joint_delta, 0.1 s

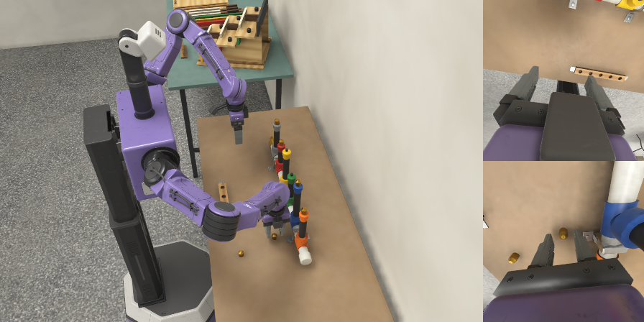R joints 121 66 34 119 68 72 -59, 416 -310 837, 0 0 -100, 100 -5 0, 40. L joints 143 23 51 120 -29 -72 81, 380 65 1020, 0 0 -100, -13 -99 0, 94. Torso joints 747. Base. Camera 93 -1251 2146, 16 71 -69, 97 -26 -4

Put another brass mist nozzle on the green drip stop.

R468489501489494468520500 L500500500501500500500500 B500500500
